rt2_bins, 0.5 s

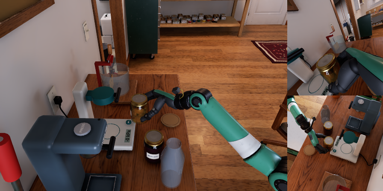R 609 -337 106, 79 23 -57, 28 -96 0, 72, tips 20 11 153, 30 104 154, 6 103 155. Camera 549 368 713, 5 -80 -59, -100 -5 -3

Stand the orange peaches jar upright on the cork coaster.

0 47 96 115 128 128 112 133 129 128 128 128 128 128 128 128 128
